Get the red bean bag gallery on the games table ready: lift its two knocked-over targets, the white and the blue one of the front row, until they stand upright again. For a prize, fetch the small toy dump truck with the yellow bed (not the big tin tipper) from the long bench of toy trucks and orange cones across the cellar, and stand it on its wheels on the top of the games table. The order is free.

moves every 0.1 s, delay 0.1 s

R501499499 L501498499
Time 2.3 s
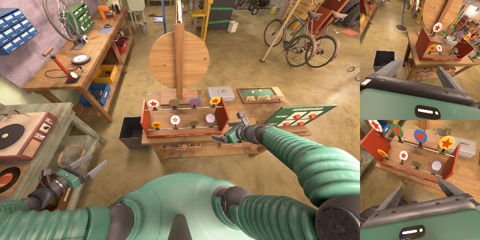C557 R556646333476582551581488557110e550540242 L391663298535550579593484468110e401558237 E493557

Le499501493
Le498502482
L501499499e497504474
Le498505471
Le498507470
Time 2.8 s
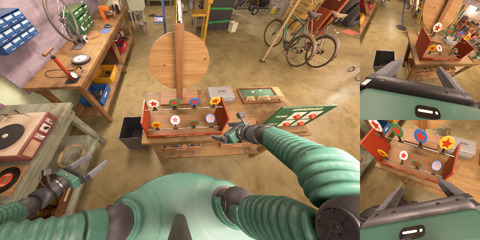C557 R556646333476582551581488557110e550540242 L391663298535550579593484468110e400559227 E493557

L502498499e498508469
Le498510469
Le498512470
Le498514470
Le499511479
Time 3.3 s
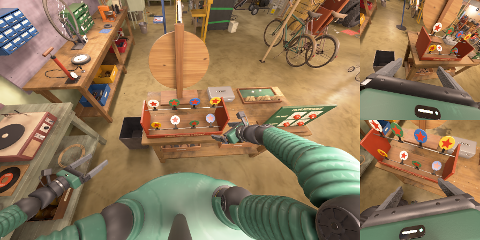C557 R556646333476582551581488557110e550540242 L391663298535551579593484468110e399565212 E493557

Re493500503
R502499500e489500505
Re490500506
Re491500505
Re491500505
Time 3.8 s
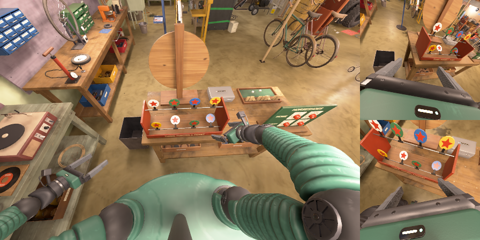C557 R556646333476582551581488557110e547540244 L391663298535550579593484468110e399566209 E493557

Re491500505
Re490500505
Re490501506
Re490501506
Re490501506
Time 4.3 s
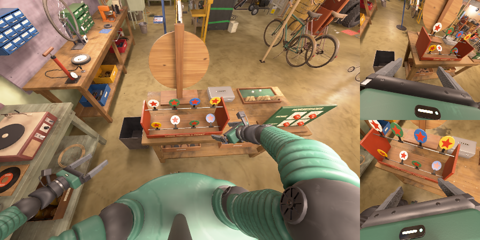C557 R556646333476582551581488557110e541540247 L391663298535550579593484468110e399566209 E493557

Re489501507
Re487502508
R501499500500500500490e486502508 L501498500500500500490
R503498503e492502508 L507500504
R506497508500501500500 L518503511500499501500
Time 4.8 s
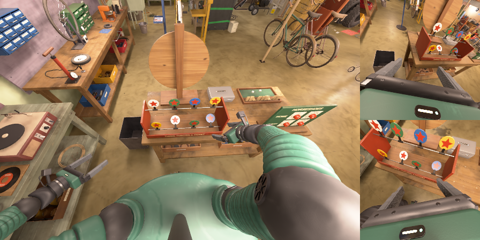C557 R557646334476582551581488557100e535541251 L391663299535550579593484468110e399566210 E493557

R508498514500503500500 L529506519499497502500
R508501519500504500500 L536508524499496502500
R507509520500507499500 L537511530499496503500
R505517520499510498500 L534514536498496503500e475537489
R503521519500511497500 L529517540498496502500
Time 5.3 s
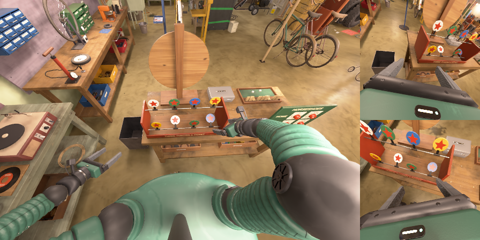C557 R559650343482583553587488549100e546540255 L407669313528553580596487474100e392574207 E493557

R501522520501512497500 L526518542498496502500
R501522518502511498500e550507517 L522515538499497502500e467594496
R501521512501509498500e567515513 L519511530499497502500
R503517508501507499500e584526507 L518508526499497502500
R505512509502507499500e577533509 L521507524500497502500
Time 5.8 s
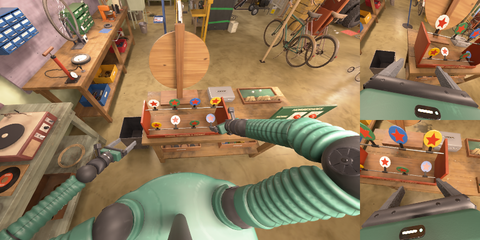C557 R560661351495583555593484533100e578546262 L419677332523556579597489479100e379615207 E493557

R505515513504508500500 L529508526500497502500
R502522515505510500500 L538510530499497502500
R501525517507511501500 L544510530499497502500
R501525516507510502500 L547509527499496502500
R501524514507509503500 L550506521499496502500
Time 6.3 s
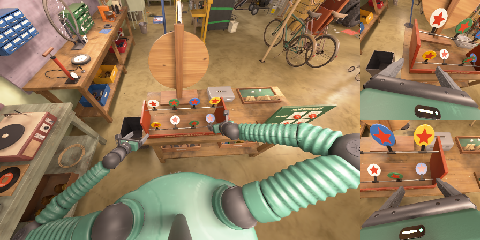C557 R560672359504577563597483515100e603569276 L438682346517558580599492485100e377644231 E493557

R501522511508509504500 L553503514499496502500
R501519511508509504500 L554501508499496502500
R501518511508508505500 L554500505499496503500
R501518513508507506500 L552503510498495503500e540524565
R501518515507507507500 L550506517498495503500e547521561
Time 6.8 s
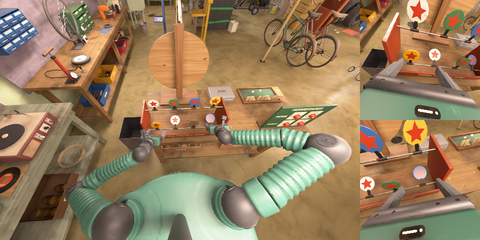C557 R560683365508570571599490500100e610587285 L463684352510560579600495491100e386657258 E493557

R501518517507507506500 L548509523499496503500
R501519519506506506500 L545511527499496502500e545501550
R501517518504503504500 L538514530499497502500e535483548
R502513516502501502500 L529515531500498502500e526470544
R501509512 L516514526e515471530
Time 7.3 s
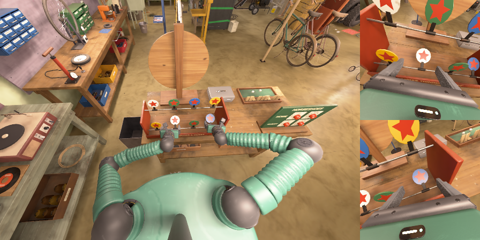C557 R561694376508563577599500489100e612608290 L486692368500563578600500499100e412656292 E493557

R499505508 L505511519e506484514
R498501503 L498506509
R498499499 L497501502
hold
hold
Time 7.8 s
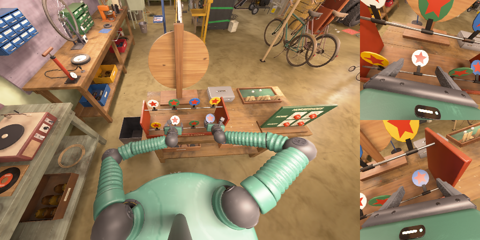C557 R561695378508563577599500490100e612610292 L488695373500563578600500499100e414653295 E493557

hold
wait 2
R499497498 L498497498
hold
R498497498
hold
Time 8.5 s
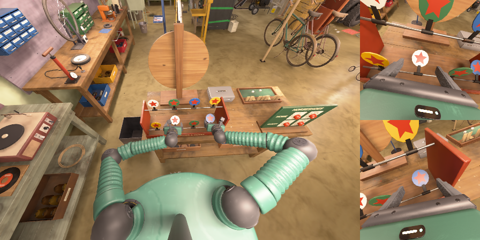C557 R561695378508563577599500489100e612609292 L488695373500563578600500499100e413652295 E493557

R499498499
hold
R500501502 L499501502
R500507509 L499507509
R501514518 L499514518
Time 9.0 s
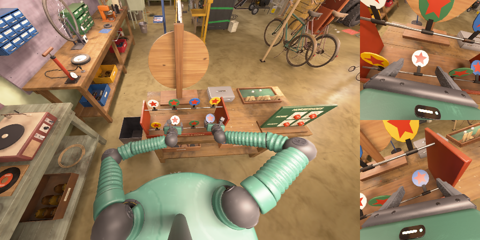C557 R561697380508563577599500489100e611611293 L488696375500563578600500499100e414653296 E493557

R502521526501501499500 L500521527
R503525530 L499526531e513500507
R503525531 L499527531500500499500e514493511
R503522527 L499523528
R502517522 L499517523
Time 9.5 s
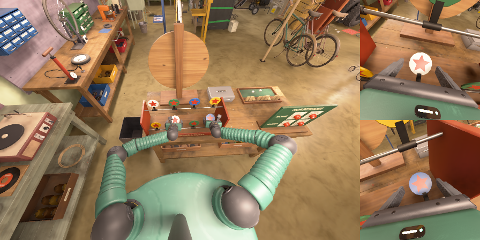C557 R563710395509563577599500489100e605622300 L488709390500563578600500500100e420652299 E493557

R501513517 L499514517
R501510514 L500510513
R500506509 L499506509
R500501504 L499502504
hold
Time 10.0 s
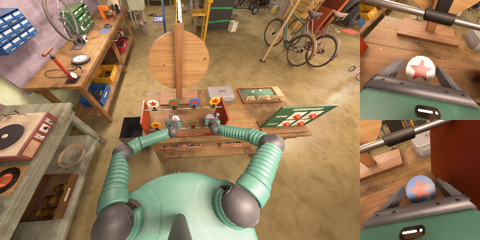C557 R563715402509563577599500489100e602626303 L488715397501563578600500499100e425652300 E493557

R499498498
R499498498500500500496 L499498498500499500496
hold
R499498499500500500496 L499499499500500500496
L499498499500500500496
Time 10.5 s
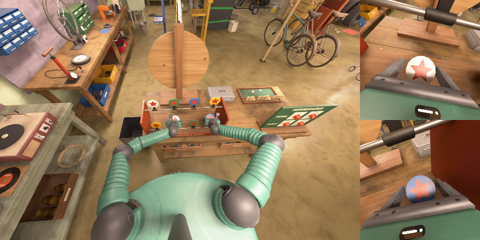C557 R563715402509563577599500489092e602626304 L488715397500563578600500500094e425653301 E493557

R499498499500500500496 L499498499500500500496
L500498499500500500496
R499498499500500500496 L499498499500500500496
L499498499500500500496
R500498499501500500496 L499498499500500500496
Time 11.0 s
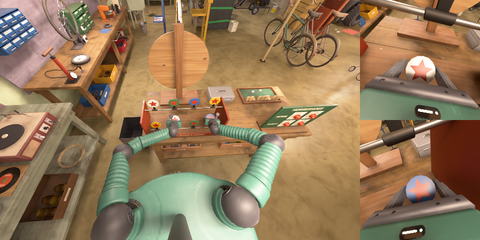C557 R563715402509563577599500489084e601626304 L488715397500563577600500500084e425652301 E493557

L498498499501500500496
R498498498500500500496 L497498499501500499496
L497498499500500499500
L496498499500500500496
hold
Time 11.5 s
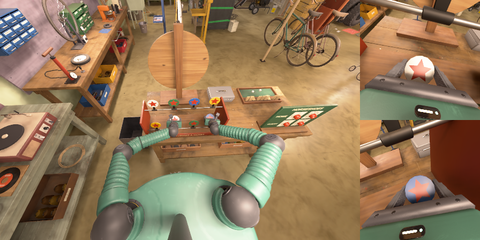C557 R563715402509563578599500489079e601626303 L488715397500563578600500500080e425652300 E493557

R498495496501500499496 L496495497501500500500
R498488493503500499500 L497489493502500500500
R498483488504500499500 L497483488504500500500
R499480483505500499500 L497480484505500499500
R499479480505499498500 L497480480505499499500
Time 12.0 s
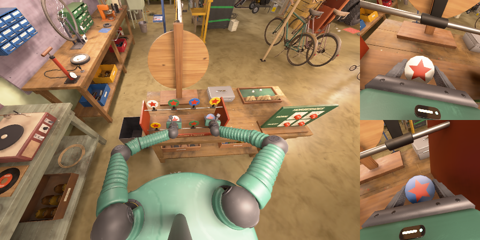C557 R563712398509560580599501488079e603626300 L488712393500560580600500499080e422652298 E493557

R499481478505499498500 L498482478505499499500
R499485478505498497500 L498486478505499498500
R499489479505498497500 L498490479505499498500e493498498
R499493481504498496500 L498493481504499498500e494494500
R499495483503498496500 L497496484503499497500e495497499
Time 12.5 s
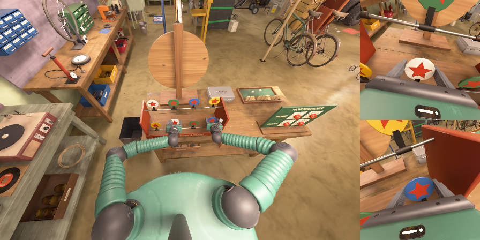C557 R564705389510551586599503487079e610628292 L488705384500551586600502499080e417652298 E493557

R499497488502498496500 L497498488502499497500e497503497
R498498494 L497498494
hold
hold
R498497498500500500500
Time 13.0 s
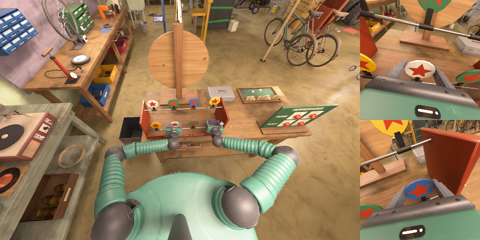C557 R564705386510549586599503487079e611628290 L488704381500550587600502499080e416652297 E493557

hold
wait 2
R498497498500500500526 L497498497500499498526
hold
R499497498
hold
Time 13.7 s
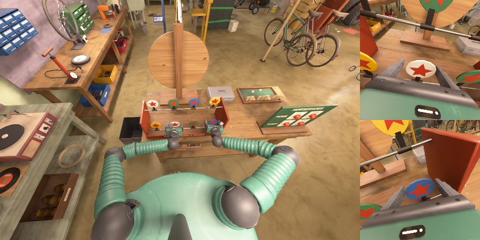C557 R564704386510549586599503487105e612628291 L488704381500550587600501500106e416652297 E493557

R500498497500500499500 L500498497
R499495488500499497500 L500496491
R495492478500498497500 L499493483
R486488469500495499500 L496490474500501499500
R476487465499492500500 L492488468500502500500
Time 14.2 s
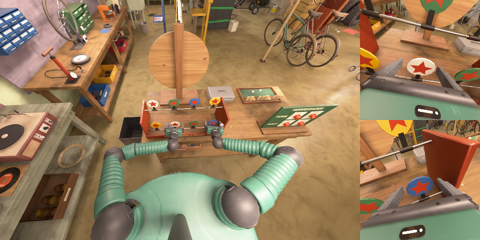C557 R563702380509549587599500490105e614626287 L488703376500550587600500500106e413652295 E493557

R465488468499488499500 L484488467499504500500
R457490473498485499500 L477489469498506500500
R454491477498484499500 L472491471498507500500
R453492477498483500500 L470492472498508501500
R453492477498483500500 L470492471497508501500
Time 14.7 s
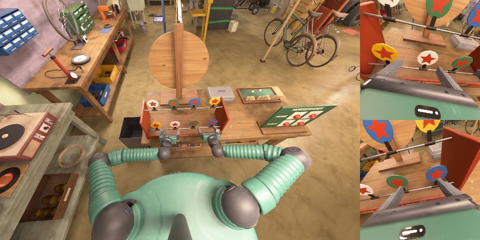C557 R544697365489552585599499514105e615621288 L479698361509552585599500490106e396645285 E493557

R455492477497483500500 L470491471497508501500
R455493478497483499500e490487515 L471492472497508500500
R456493478498484499500e488487518 L472493473497508500500
R459492478498485500500 L475493476497507501500
R465492480498486500500 L479494480498506501500
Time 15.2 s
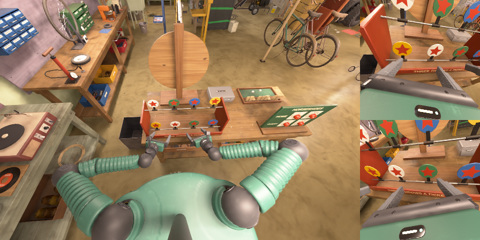C557 R521694354466555576591499542105e610615296 L465694347520556581597500476106e379630266 E493557

R474494484499490500500 L485495484498504500500
R484495488499494500500 L491496489499502500500
R492497494 L497497495
hold
R501499500500499500500
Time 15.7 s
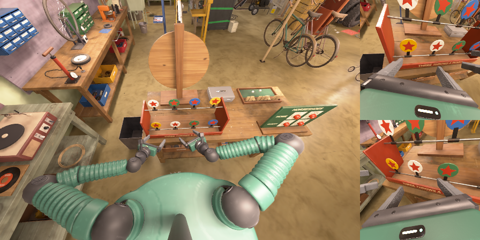C557 R511692348457557570585499553105e608613299 L459692341524557578596500471106e376624259 E493557

hold
hold
hold
hold
hold
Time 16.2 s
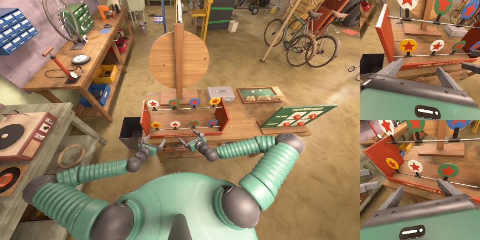C557 R511692348456557569584499554105e608613299 L459692341524557578596500471106e376624259 E493557

R501499499 L501499499
hold
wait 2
Le502485510
Le508464525
L500499499e515453534
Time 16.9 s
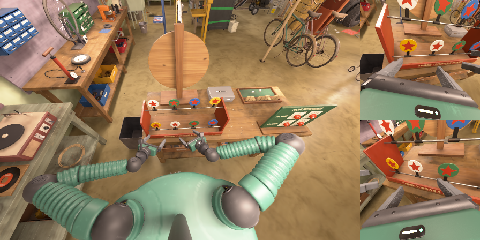C557 R511693348456557569584499554105e608613299 L459693341524557578596499471106e378618264 E493557

Le520452535
Le526453535
Le531456534
Le535459532
Le539463530
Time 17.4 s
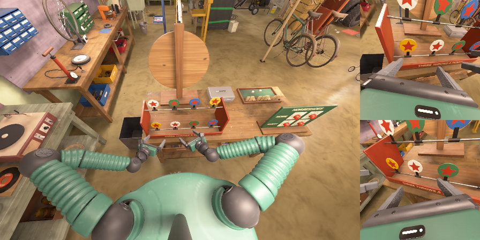C557 R511692348456557569584499554105e608613298 L459693341524557578596499471106e391595281 E493557

Le544466529
Le547470527
Le549474524
Le550478521
Le551482518
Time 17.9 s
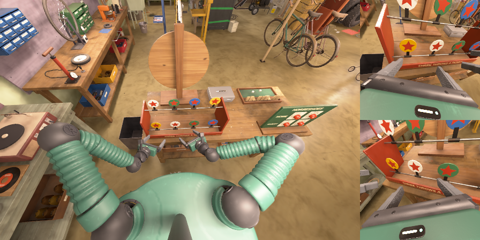C557 R511692348456557569584499554105e608613298 L459693341525557578596499471106e410583292 E493557

Le541488513
hold
hold
hold
hold
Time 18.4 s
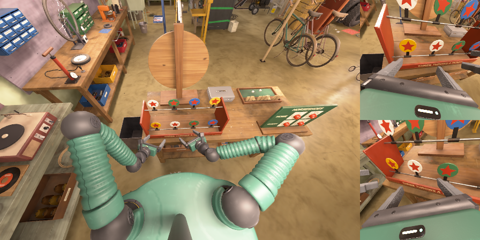C557 R511692348456557569584500554105e608613298 L459692341524557578596500471106e425578298 E493557

Re490483510
Re476468520 L500498499
R499499499e466459525
R499499499e460459524
Re456461521
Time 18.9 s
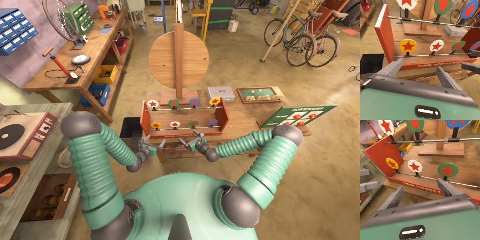C557 R511693348456557569584500554105e595598307 L459692341524557578596500471106e425578298 E493557

Re453465518
Re451469516
Re449473513
Re448477510
Re447481507
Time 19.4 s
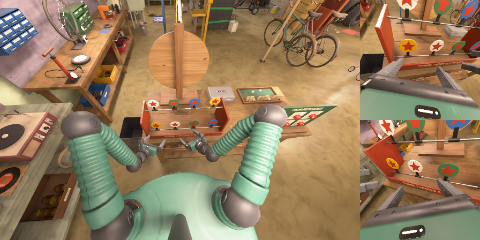C557 R511693348455557569584500554105e576585313 L459692341524557578596500471106e425578298 E493557

Re446484504
Re446488502
Re449492499
Re466496498
R500499499500501500500
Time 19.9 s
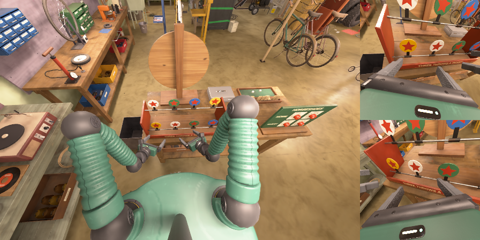C557 R511692348455557569584500555105e547577315 L459692341524557578596500471106e426578298 E493557

hold
hold
E495497
E474483
E443462
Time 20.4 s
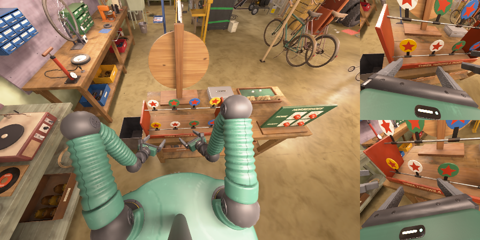C556 R510692348455557569584500555105e545577315 L458692340523557579596500472106e425578297 E492556

E409440
R501498499 E386424
E379420
E391427
E419446
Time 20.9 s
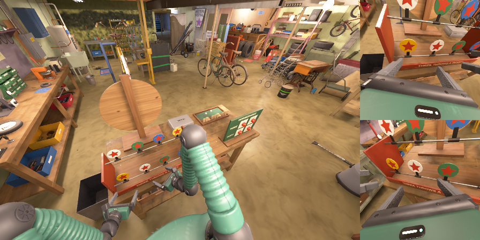C539 R460697337429557542551500586105e506582323 L416697307486557581598500517106e406583253 E466539

hold
L501499499
hold
hold
hold
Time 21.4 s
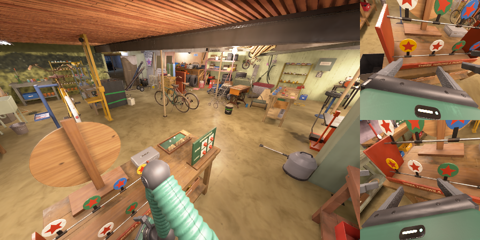C528 R432701319420557521525500597105e480586319 L398701279464557574590500544106e403587224 E450528

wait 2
E504500
E524503
E556508
E590513
E617516
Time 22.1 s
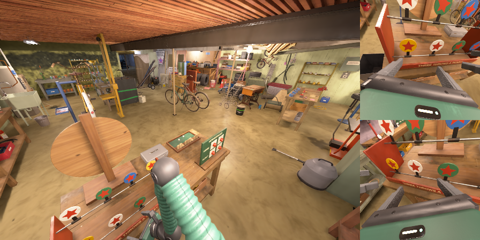C530 R450701331426557535543500590105e497585321 L410701298479557579596500526106e404586243 E461530

E629518
E626517
E607515
E574510
hold
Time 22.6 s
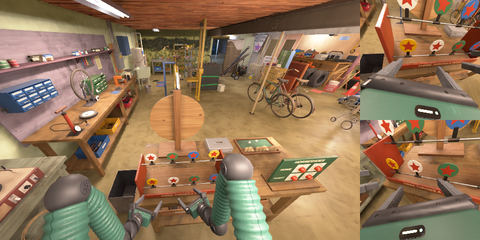C535 R518699342460557572587500548105e551583307 L466699338529557577594500465106e430584297 E497535

hold
hold
hold
hold
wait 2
B500497497
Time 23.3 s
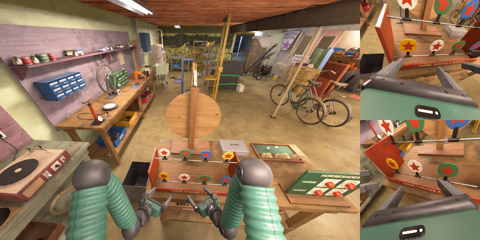C535 R525699341464557574590500543105e555583304 L472699340533557575592500460106e434584301 E500535

B501490489
B502479477
B503468465
B503458455
B503450446
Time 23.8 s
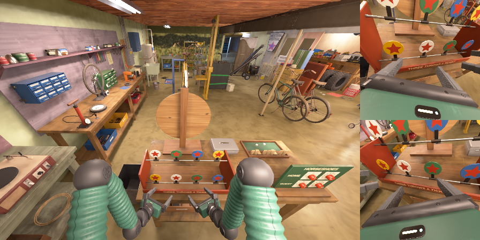C535 R528699341465557574590499543105e562583304 L476699340534557575591499460106e440584301 E500535

L507498499500500501500 B503443437
B503438431
L501497497 B502436428
B502435427
B503435428
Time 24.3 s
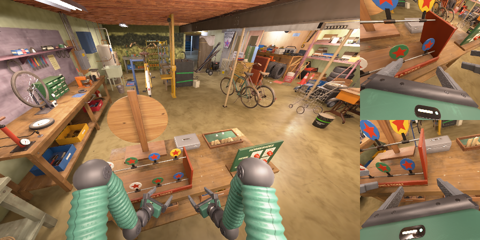C535 R526699340464557574590500543105e556583303 L473699339533558575591500460106e434584300 E500535

B503437430
B502442435
B502448442
B503455450
B503464460
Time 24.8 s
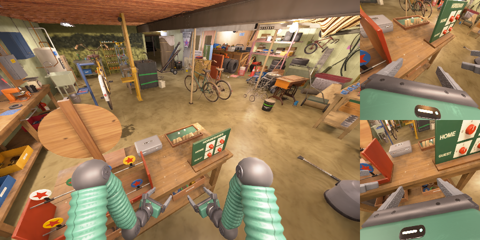C535 R523699341464557574590501543105e553583303 L471699340533558575592500460106e431584300 E500535

B502475471
B501486483
B501495493
B506495491
B514489481
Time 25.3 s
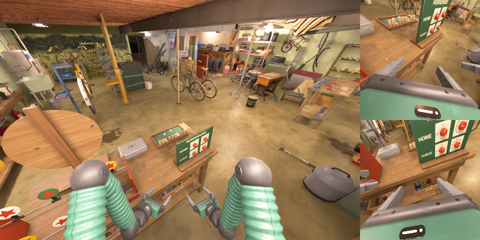C535 R522699341464557574590500543105e551583304 L470699340533558575592500460106e429584301 E500535

B523481469
B530474458
B537467448
B542463440
L506498499 B545460434
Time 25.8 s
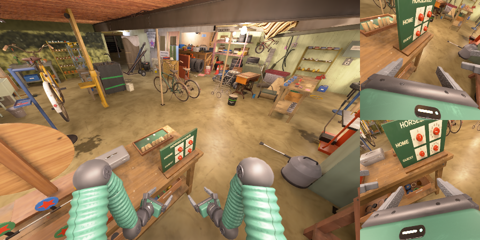C535 R527699341465557574590500543105e559583303 L475699340534557575591499459106e437584301 E500535

B547458430
B549457428
B549457428
B548458430
B545460434
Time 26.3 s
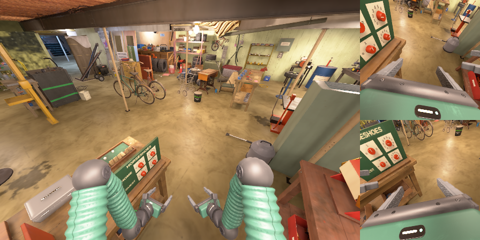C535 R525699341464557574590500543105e557583303 L473699340533558575592499460106e435584300 E500535

B541463440
B535468447
B529475457
B522482468
B515488479
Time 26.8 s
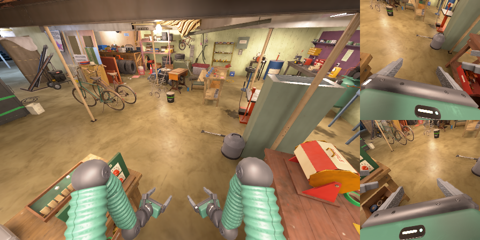C535 R524699340464557574590501544105e551583301 L471699339533558575592500460106e429584297 E500535

B507495491
B504499498
B508499498
B517497497
B524495495
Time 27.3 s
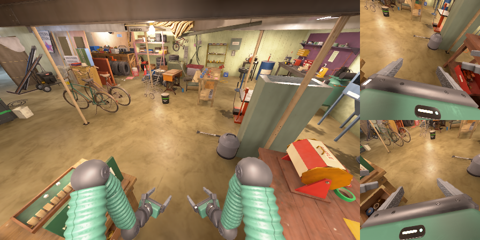C535 R525698342465557574590499543105e556583306 L472698341533557575592499460106e434584304 E500535

B531494494
B538493492
B544492491
B549491490
B554490489
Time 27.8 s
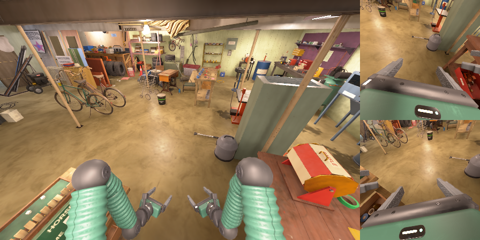C535 R525699341464557574590500543105e555583302 L472699340533557575592500460106e433584299 E500535

B559489488
B563489487
B566488486
B568487485
B569487485
